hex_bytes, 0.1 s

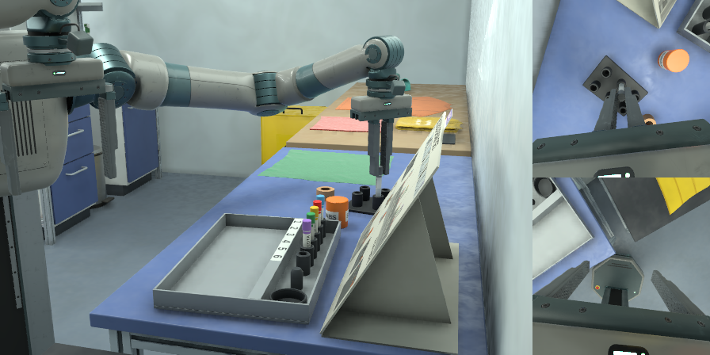R -296 243 882, 0 100 0, -81 0 -58, 128. L 250 371 1376, 0 100 0, -93 0 -36, 16. Base. Camera 472, 0 27 96, 100 1 0

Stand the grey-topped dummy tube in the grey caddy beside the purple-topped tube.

800800800800800800000811815740800800800EAA800800800
